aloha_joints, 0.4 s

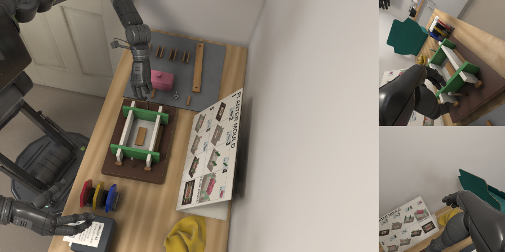R joints 47 56 -28 114 -117 52 -97, 533 -196 384, 30 82 -48, 94 -33 3, 96, tips 15 -12 123, 21 106 124, 4 106 125, -13 107 122, -28 104 102. L joints 57 78 -70 113 95 -43 -53, 417 298 156, 30 8 -95, -28 96 0, 35, tips 15 -22 125, 23 -72 126, 6 -72 126, -10 -40 66, -21 -39 59. Torso joints 376. Base. Camera 807 -282 1151, -15 47 -87, 88 46 10
[0.990, 1.363, -1.213, 1.976, 1.660, -0.749, -0.932, 0.37, 0.015, -0.022, 0.125, 0.023, -0.072, 0.126, 0.006, -0.072, 0.126, -0.010, -0.040, 0.066, -0.021, -0.039, 0.059, 0.813, 0.981, -0.497, 1.985, -2.050, 0.904, -1.688, 1.00, 0.015, -0.012, 0.123, 0.021, 0.106, 0.124, 0.004, 0.106, 0.125, -0.013, 0.107, 0.122, -0.028, 0.104, 0.102, 0.376, 0.000, 0.000, 0.000]

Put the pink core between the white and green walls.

[0.902, 1.474, -1.177, 1.754, 2.052, -0.870, -1.478, 0.39, 0.015, -0.020, 0.124, 0.023, -0.073, 0.125, 0.006, -0.073, 0.126, -0.010, -0.040, 0.066, -0.021, -0.039, 0.059, 0.814, 0.981, -0.497, 1.984, -2.051, 0.905, -1.688, 1.00, 0.015, -0.012, 0.123, 0.021, 0.106, 0.124, 0.004, 0.106, 0.125, -0.013, 0.107, 0.122, -0.028, 0.104, 0.102, 0.376, 0.000, 0.000, 0.000]
